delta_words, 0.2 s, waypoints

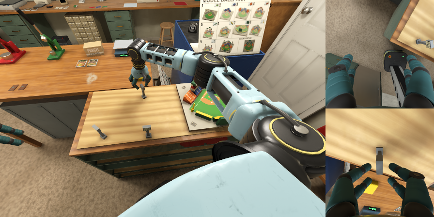R -126 469 538, -11 98 18, -85 0 -52, 36, tips 19 -25 131, 19 27 131, -19 26 131, -19 -26 131. L -479 331 112, 0 100 0, 85 0 53, 112, tips 19 66 131, 19 -66 131, -19 -66 131, -19 66 131. Base. Head -32 53. Camera 579, 0 80 61, 100 0 0

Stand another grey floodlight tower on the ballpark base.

R down 6 tipaway 0 close 8t500503500i500495500m500495500r500505500 L right 0 B500500500 E500500
